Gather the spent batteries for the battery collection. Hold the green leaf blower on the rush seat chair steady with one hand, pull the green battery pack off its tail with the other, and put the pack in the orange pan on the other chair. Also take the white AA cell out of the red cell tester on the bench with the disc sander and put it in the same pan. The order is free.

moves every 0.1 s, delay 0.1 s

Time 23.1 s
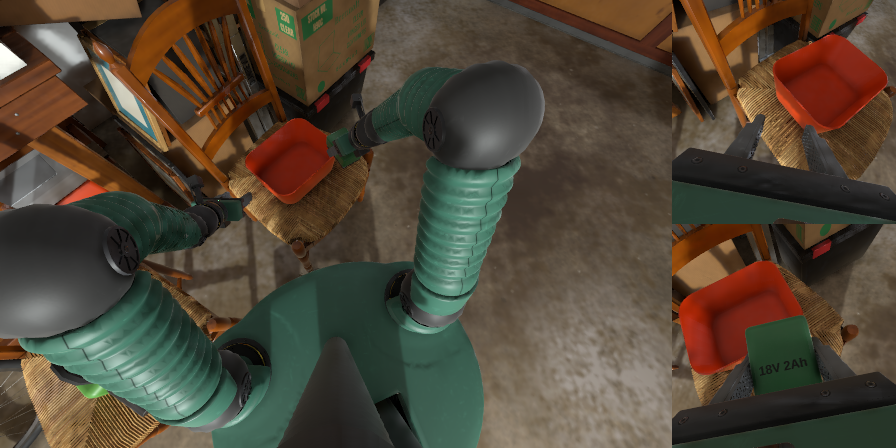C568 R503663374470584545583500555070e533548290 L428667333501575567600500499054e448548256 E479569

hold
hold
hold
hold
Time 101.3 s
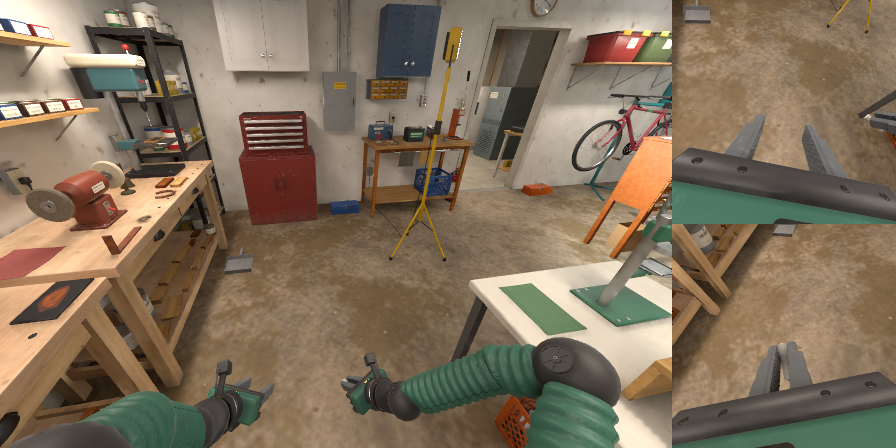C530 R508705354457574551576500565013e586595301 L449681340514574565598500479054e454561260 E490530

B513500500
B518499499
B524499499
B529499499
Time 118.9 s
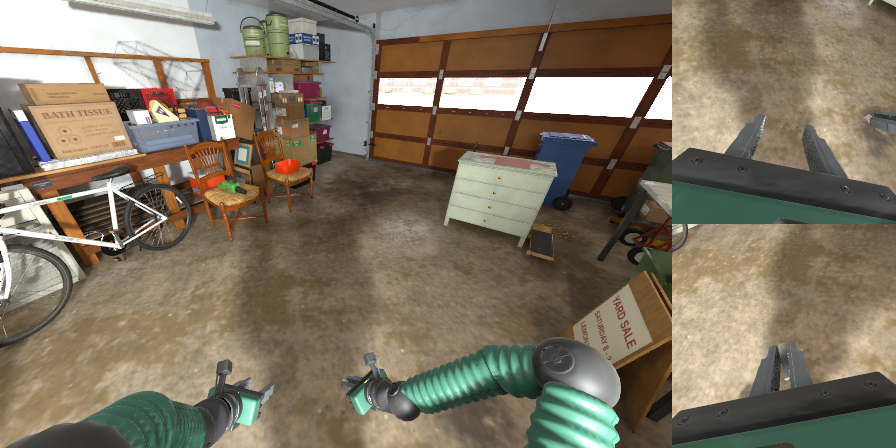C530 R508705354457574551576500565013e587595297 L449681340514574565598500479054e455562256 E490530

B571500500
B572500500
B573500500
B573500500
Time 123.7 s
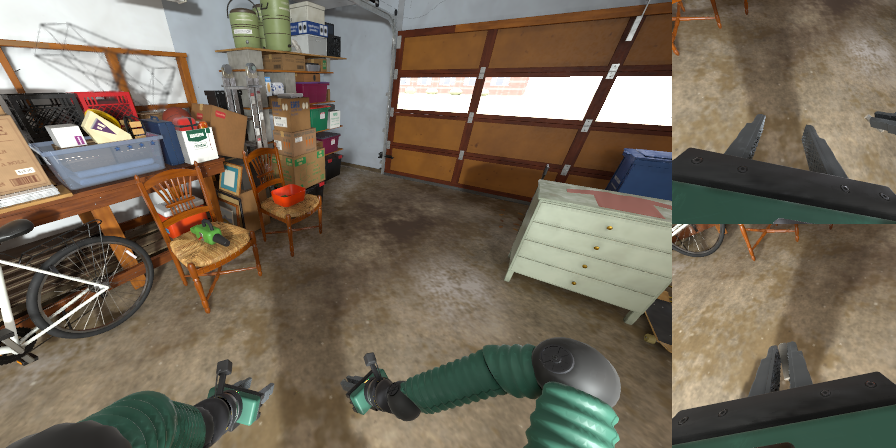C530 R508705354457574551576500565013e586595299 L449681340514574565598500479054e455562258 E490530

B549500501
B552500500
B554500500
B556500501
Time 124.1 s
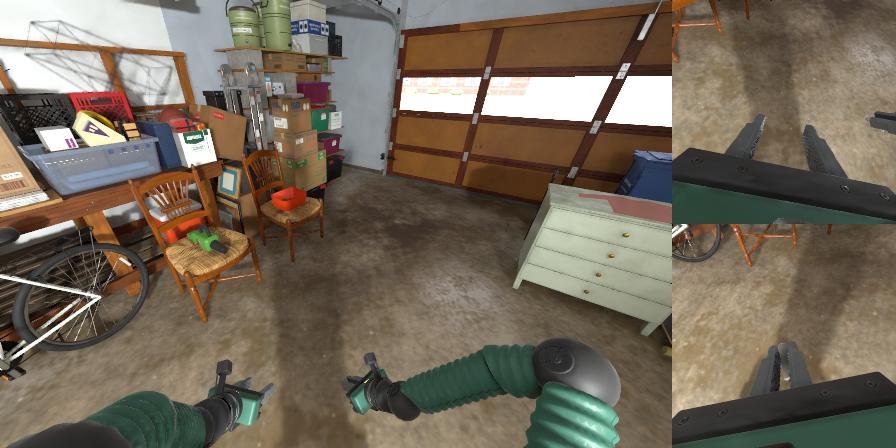C530 R508705354457574551576500565013e586595298 L449681340514574565598500479054e455562257 E490530

B559500501
B562500500
B564500500
B565500501
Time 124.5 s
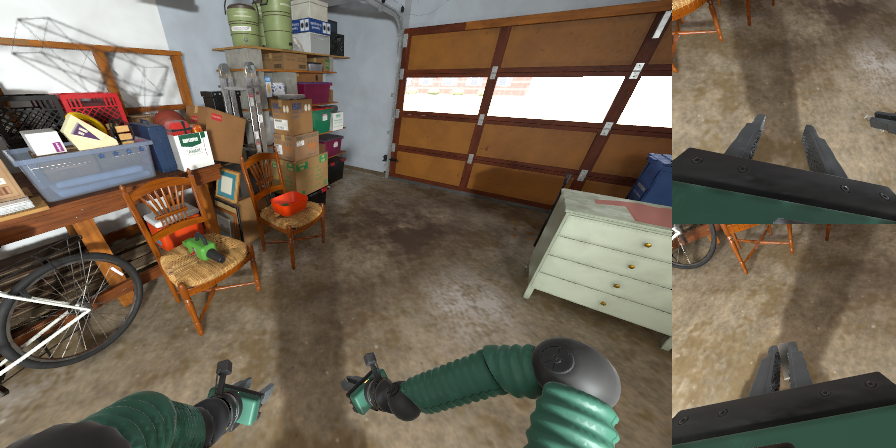C530 R508705354457574551576500565013e586595297 L449681340514574565598500479054e455562257 E490530

B567500501
B569500500
B570500500
B571500501
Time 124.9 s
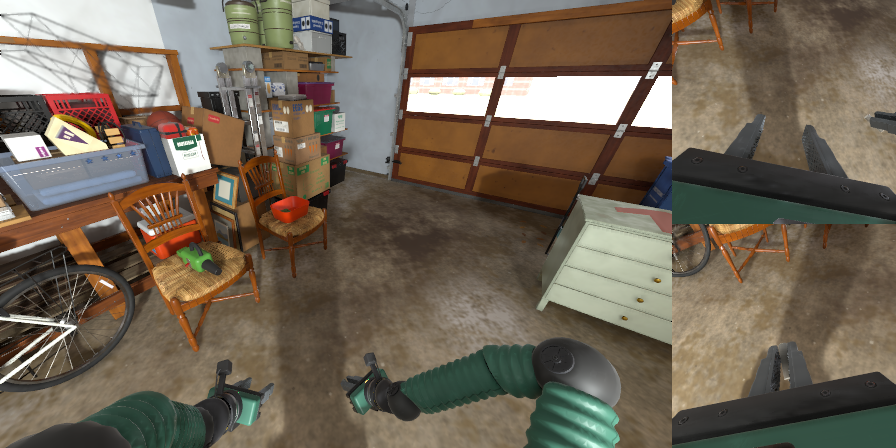C530 R508705354457574551576500565013e587595297 L449681340514574565598500479054e455562256 E490530

B572500501
B573500500
B573500500
B573500501
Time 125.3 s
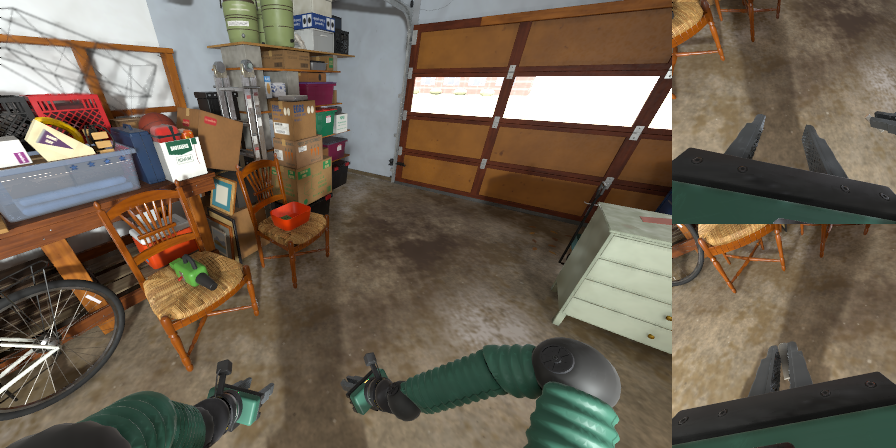C530 R508705354457574551576500565013e587595297 L449681340514574565598500479054e455562256 E490530

B573500501
B573500501
B573501501
B573500500
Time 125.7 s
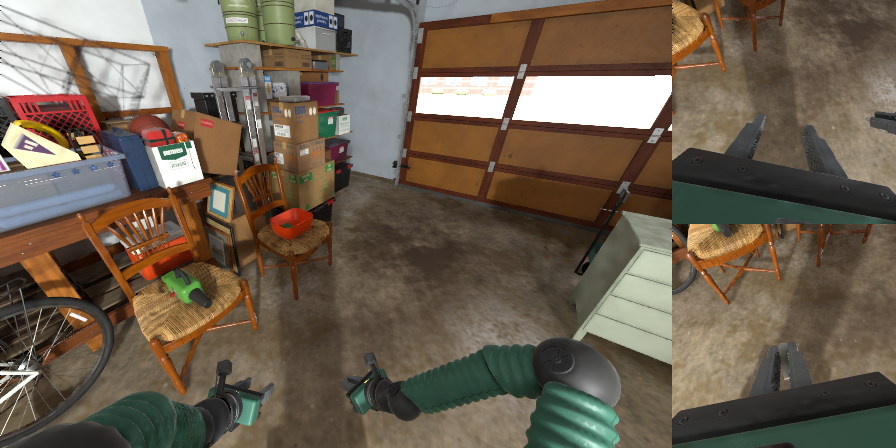C530 R508705354457574551576500565013e587595297 L449681340514574565598500479054e455561256 E490530

B572500500
B570500501
B569500501
B568500500
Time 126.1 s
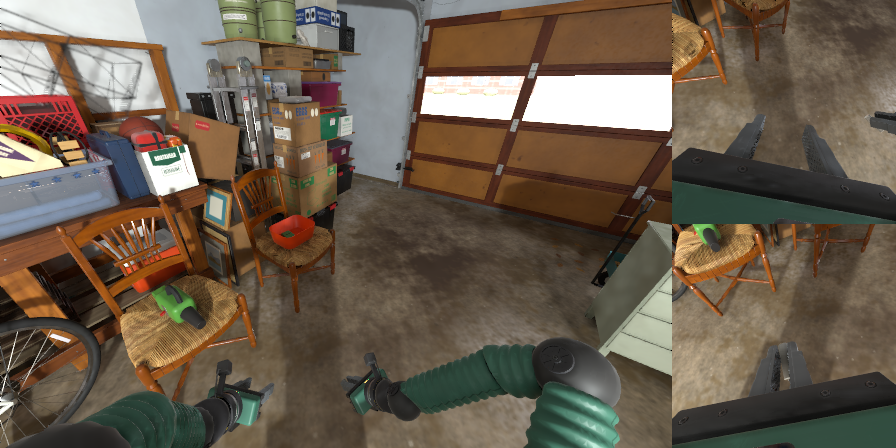C530 R508705353457574551576500565013e587595297 L449681339514575565598500479054e455561256 E490530

B566500500
B564500501
B562500501
B560500500
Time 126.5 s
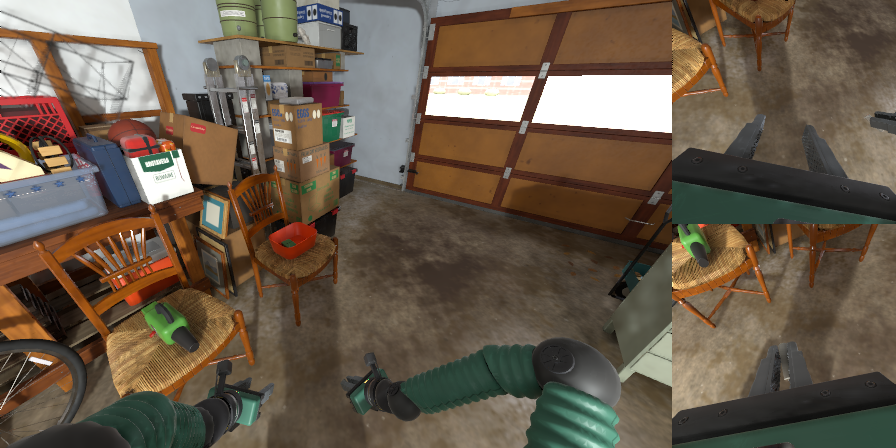C530 R508705353457574551576500565013e587595297 L449681339514574565598500479054e455561256 E490530

B558500500
B556500501
B553500501
B549500500
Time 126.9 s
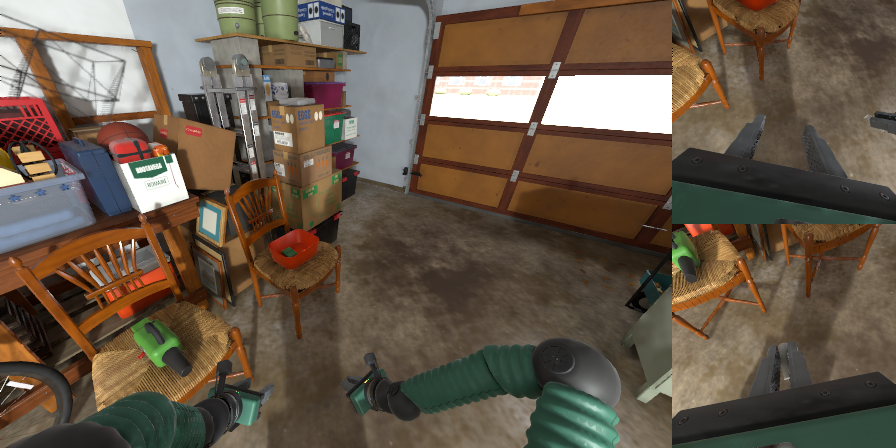C530 R508705353457574551576500565013e586595297 L449681339514575565598500479054e455561257 E490530

B546500500
B544500500
B541500500
B537500501
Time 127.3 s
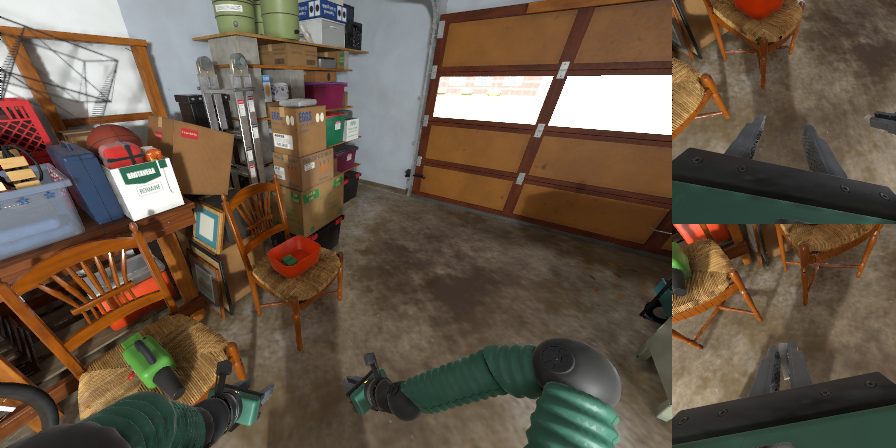C530 R508705354457574551576500565013e586595298 L449681339514574565598500479054e455561257 E490530

B533500501
B530500500
B526500500
B522500500
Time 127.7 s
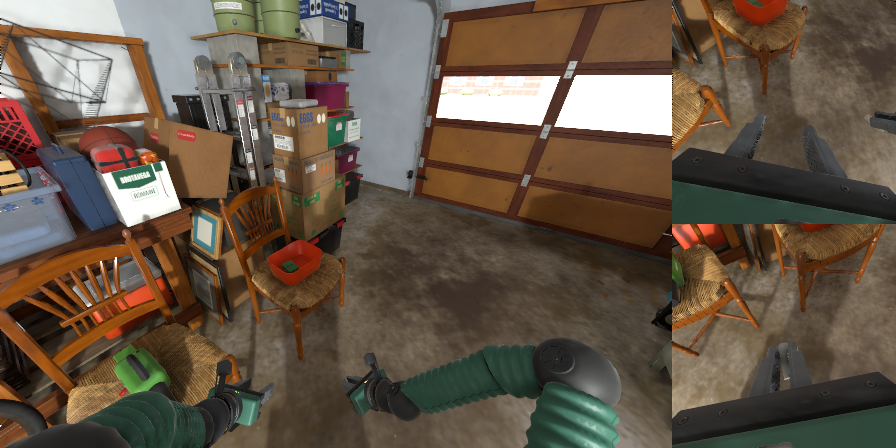C530 R508705354457574551576500565013e586595299 L449681339514574565598500479054e455561258 E490530

B519500500
B515500500
B511500500
B507500500
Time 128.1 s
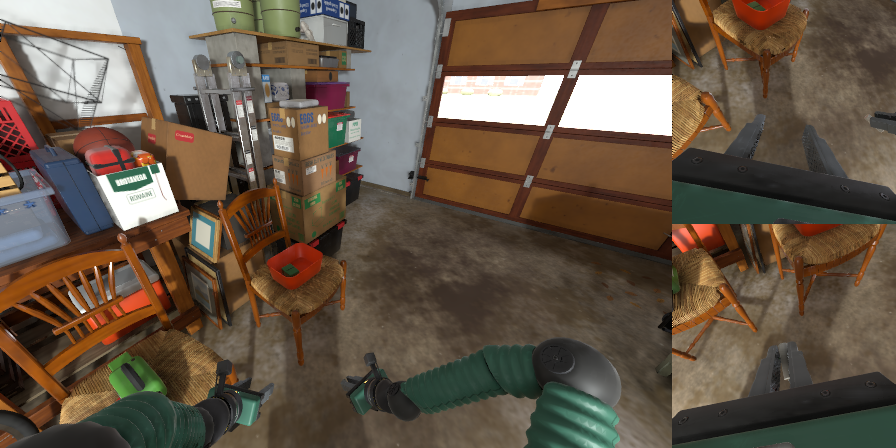C530 R508705353457574551576500565013e586595300 L449681339514575565598500479054e455561259 E490530

hold
hold
hold
hold
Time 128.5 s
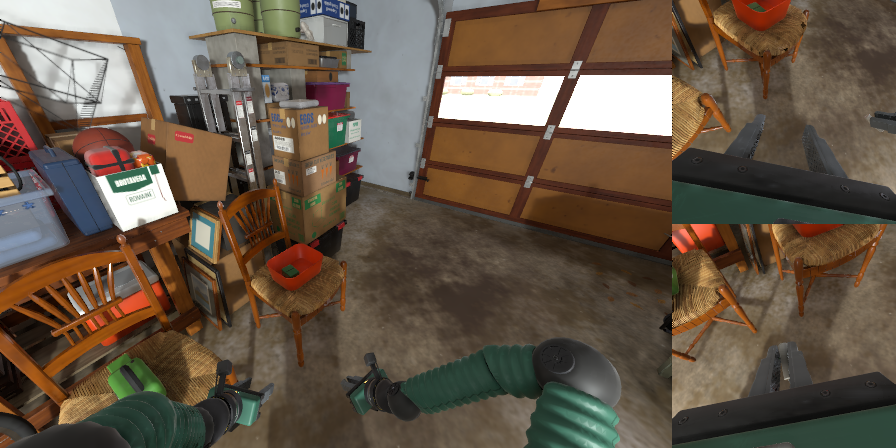C530 R508704354457574551576500565013e586595301 L449681340514574565598500479054e454561260 E490530

hold
B501500500
B505498502
B510496504
B516493506
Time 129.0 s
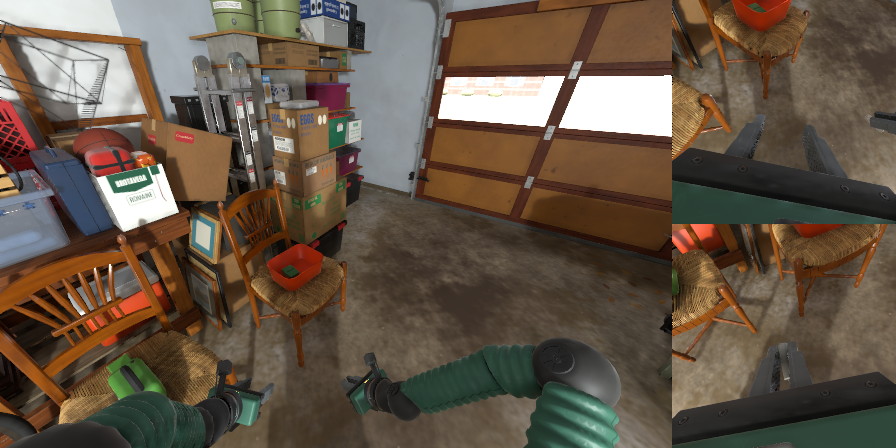C530 R508704354457574551576500565013e586595302 L449681340514574566598500479054e455562261 E490530

B522491509
B528488511
B534486513
B539485515
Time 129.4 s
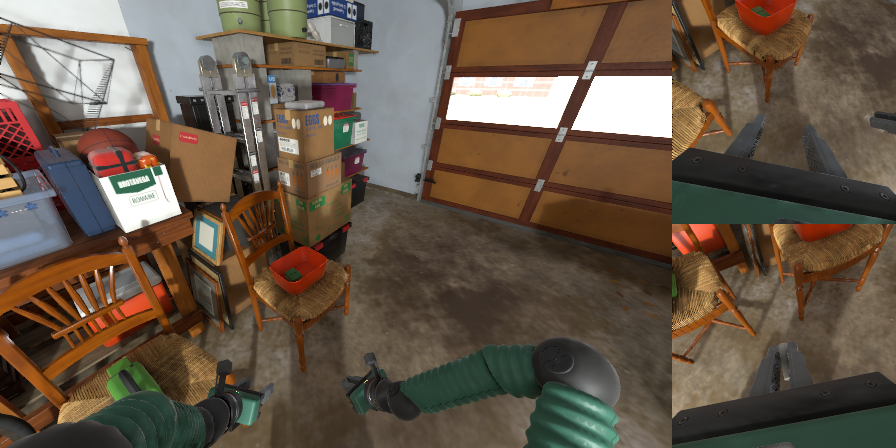C530 R508704354457574551576500565013e586595302 L450681340514574565598500479054e455562261 E490530

B543483517
B547481519
B552479520
B556478521
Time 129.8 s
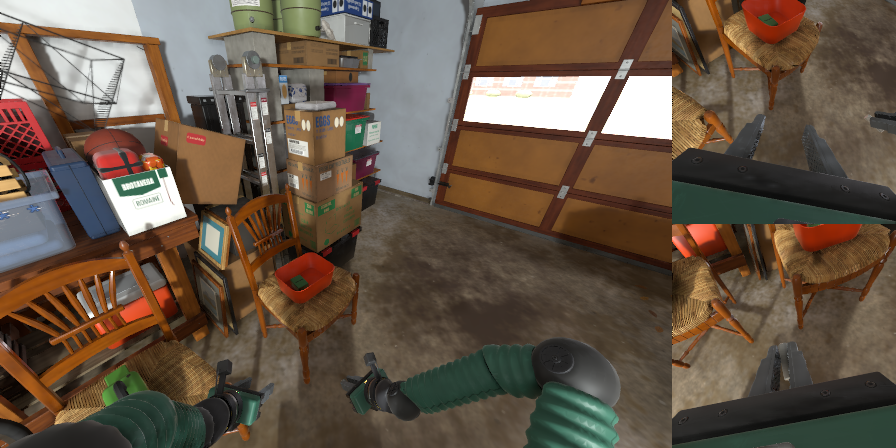C530 R508704354457574551576500565013e586595301 L449681340514574565598500479054e455562260 E490530

B558477523
B561476524
B563475524
B564475525
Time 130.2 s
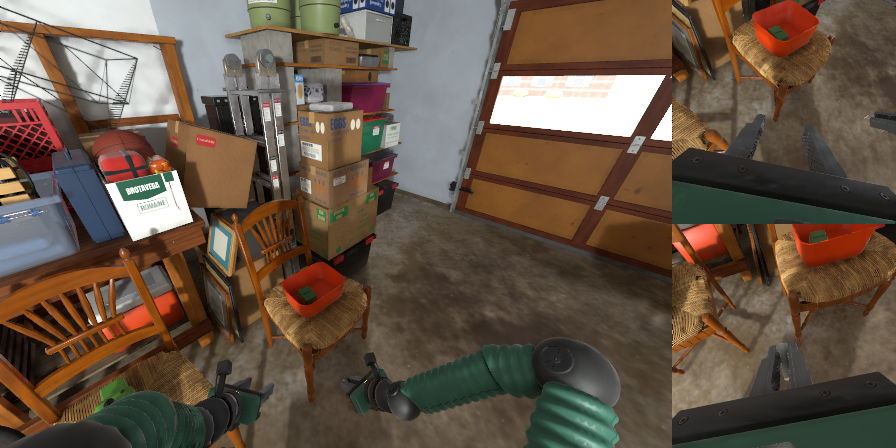C530 R508705354457574551576500565013e586595301 L449681340514574565598500479054e454562260 E490530

B565475525
B566474525
B566474526
B565475525
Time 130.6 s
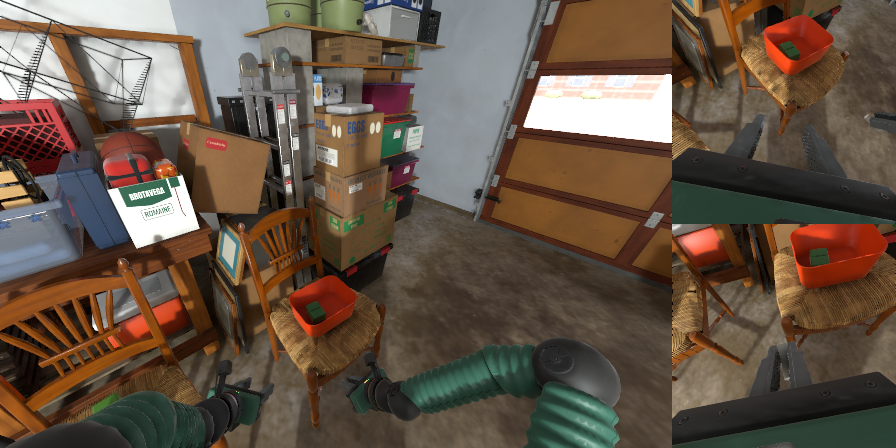C530 R508705354457574551576500565013e586595301 L449681340514574565598500479054e454562260 E490530

B563475524
B561476524
B559477523
B556478522
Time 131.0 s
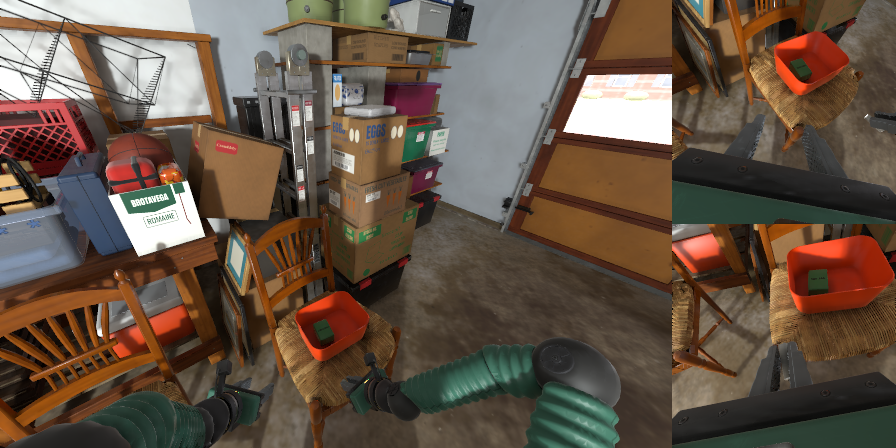C530 R507705353457574551576500565013e585595300 L449681339514574565598500479054e454561260 E490530

B553479521
B549480519
B544482517
B539484515
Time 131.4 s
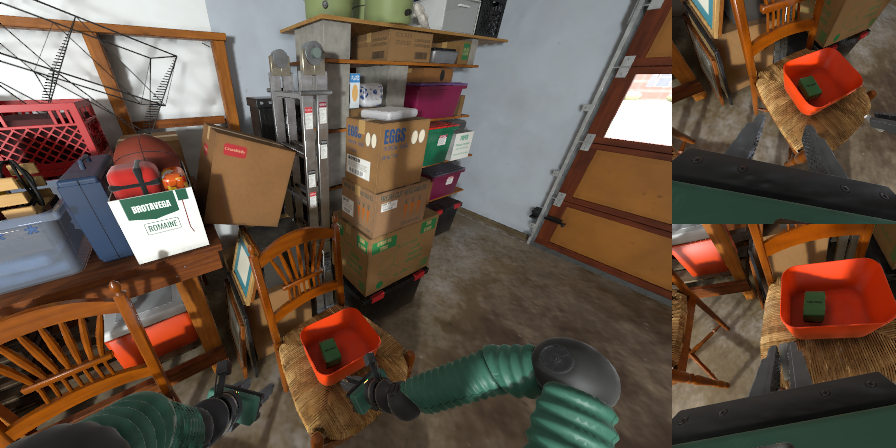C530 R507705353457574551576500565013e585595300 L449681339514575565598500479054e454561259 E490530

B535486514
B529488512
B523491509
B518493507
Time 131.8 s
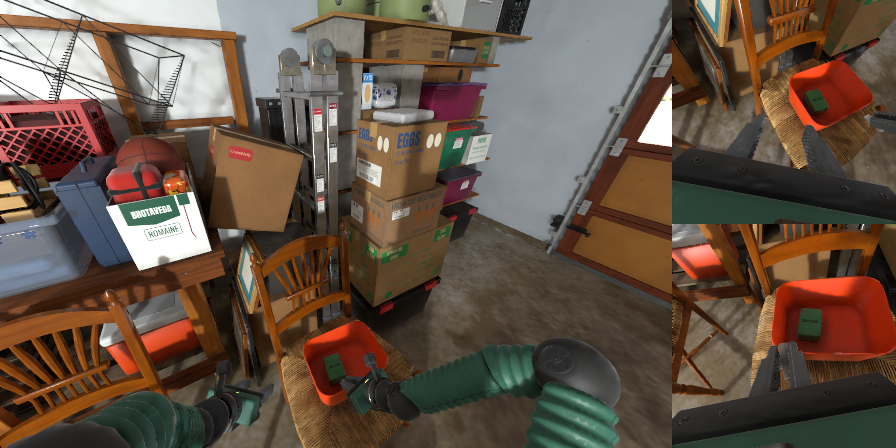C530 R507705353457574551576500565013e585595300 L449681339514575565598500479054e454561259 E490530

B512495505
B506498502
hold
hold
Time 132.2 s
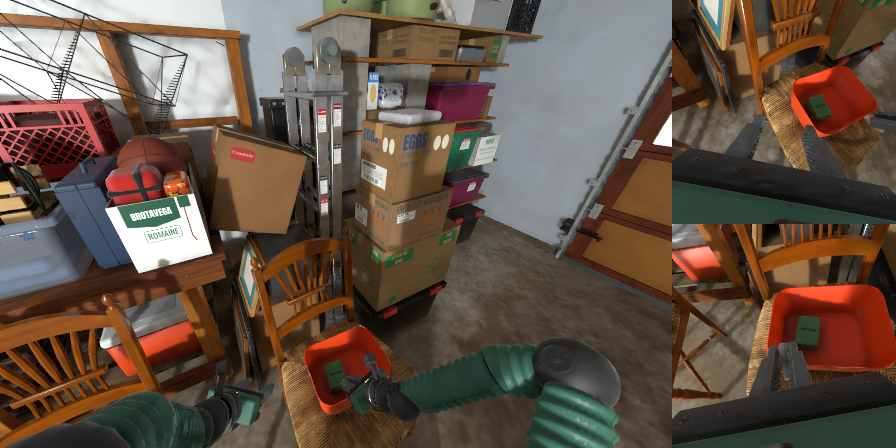C530 R507705353457574551576500565013e585595300 L449681339514575565598500479054e454561259 E490530

hold
hold
R501500503500501500500
R505508520500504500500
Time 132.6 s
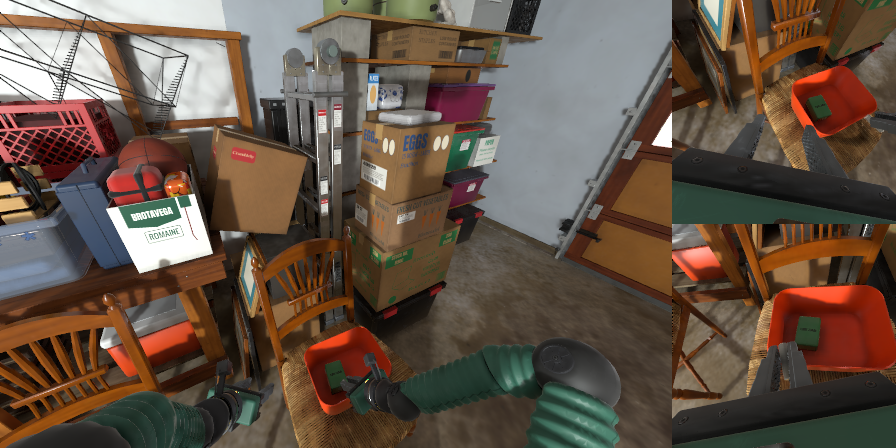C530 R508705354457574551576500565013e586595301 L449681340514574565598500479054e454561260 E490530

R509516539500507500500
R511520548500509500500
R512521549500510500500
R512521548501510499500
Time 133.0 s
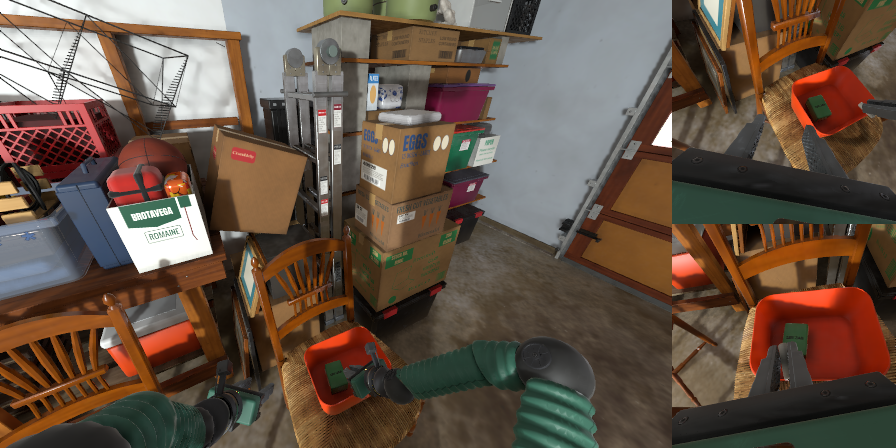C530 R511711368461574554582501558013e583602306 L449681340514574565598500479054e454561260 E490530

R512521547501510499500
R512523546500510500500
R510526545500511500500
R508530542501509499500
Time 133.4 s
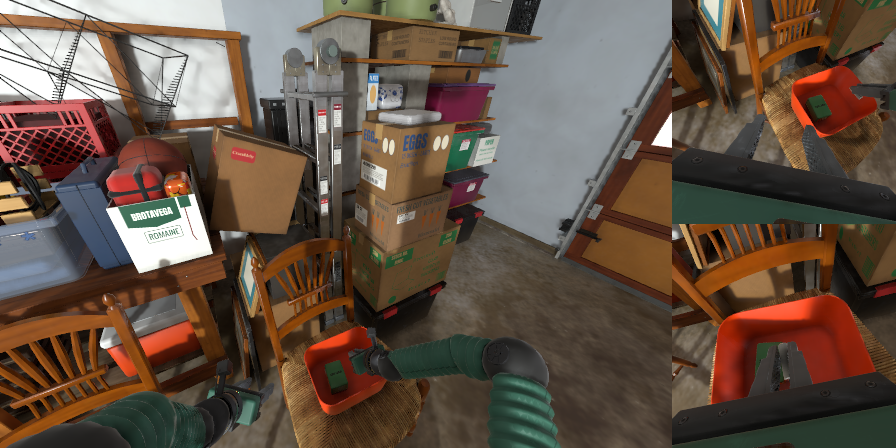C530 R516722389469575559589501545013e577613313 L449681340514574565598500479054e454561260 E490530

R506535538501506499500
R501541529
R498545521
R497545514
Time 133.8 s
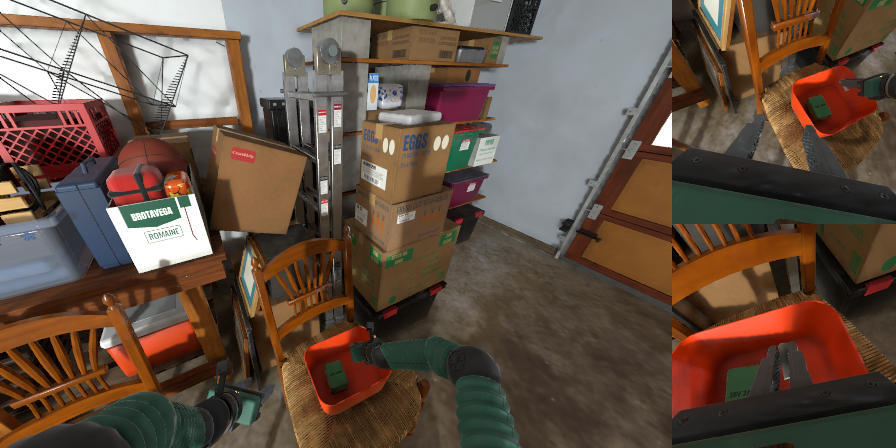C530 R519738405475575561593500537013e566629319 L449681339514574565598500479054e454561259 E490530

R496542509
R497535505
R499526502
R499518500
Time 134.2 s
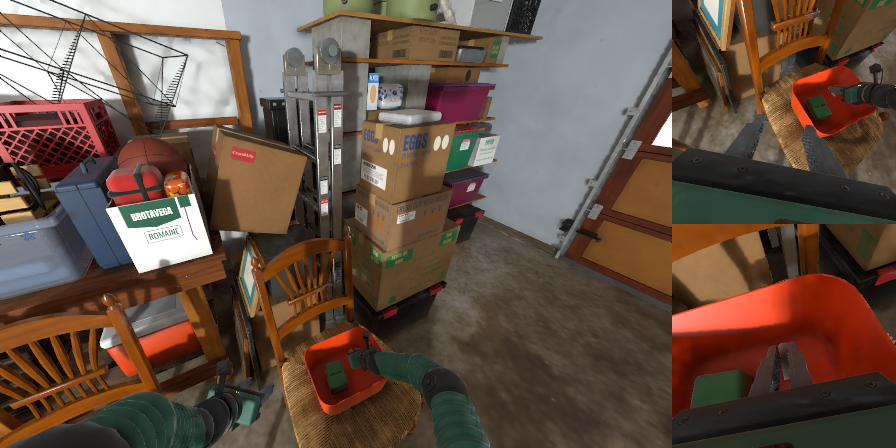C530 R517757410475575562593500537013e557649318 L449681339514574565598500479054e454561259 E490530

R499513499
R499510499
R500507499
R500503498
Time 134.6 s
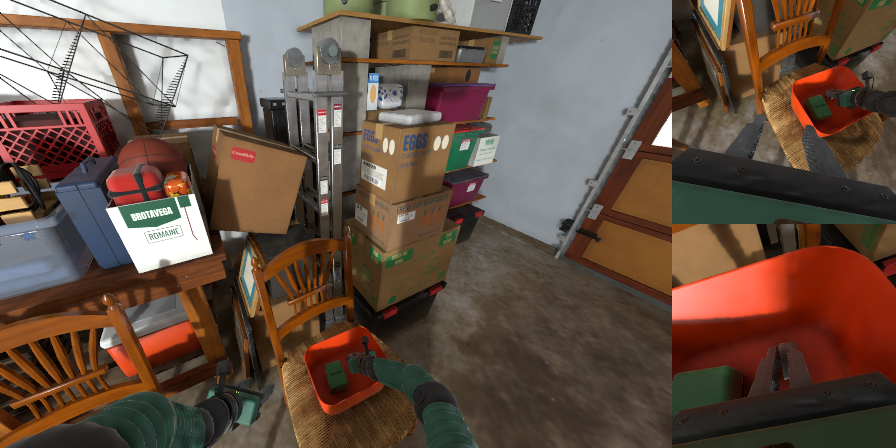C530 R517764411475575562593500537013e554657317 L449681339514574565598500479054e454561259 E490530

hold
hold
R500500498500500500521
hold
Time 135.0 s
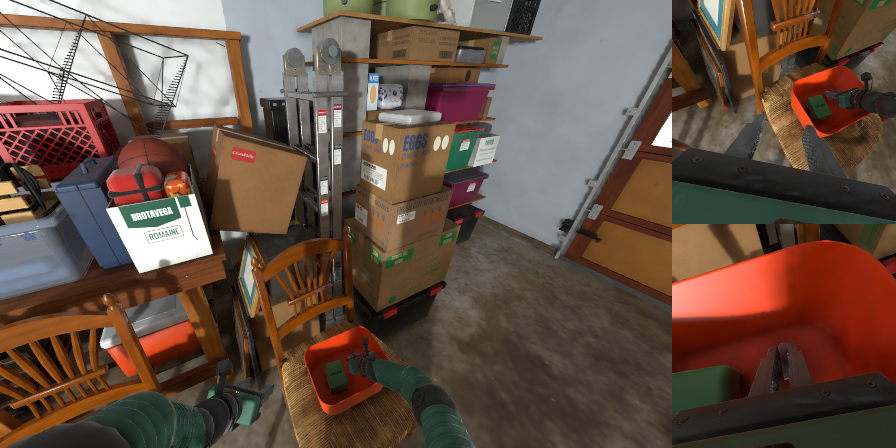C530 R517765411476574562593500537013e554659316 L449681340514574565598500479054e455561260 E490530

hold
hold
hold
hold
hold
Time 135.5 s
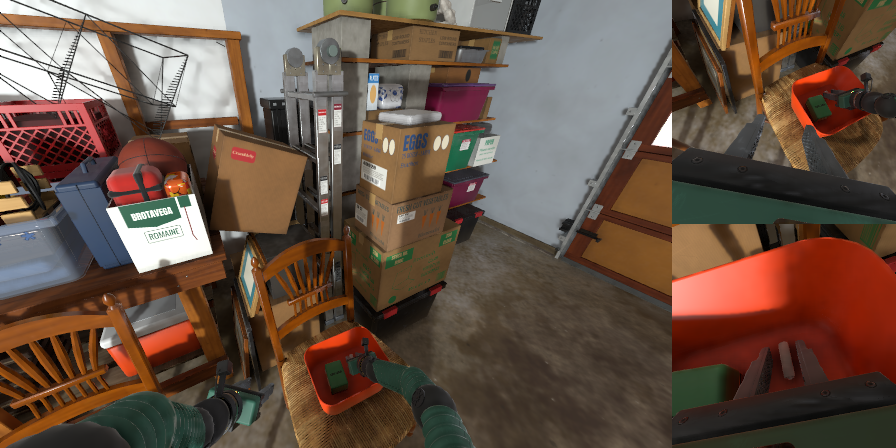C530 R517765411476574562593500537034e554659316 L449681339514574565598500479054e455561260 E490530

hold
R500492499
R500481497
R502469495
R502460494
